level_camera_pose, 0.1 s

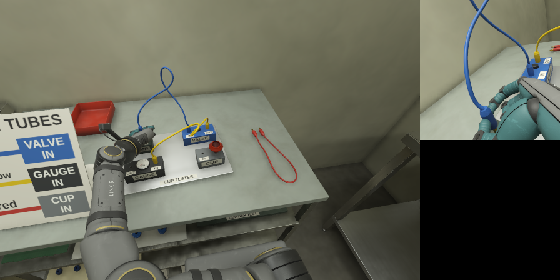R -237 474 506, -43 45 78, 89 6 46, 3, tips 16 27 90, 17 48 92, 6 38 53. Base. Head -10 46. Camera 558, 0 72 70, 100 0 0
R441619377457545578589506546003t500500500i500500500m500500500 B500500500 E500500

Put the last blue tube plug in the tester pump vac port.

R441620376456546577589508546000t501508497i500492495m500500501
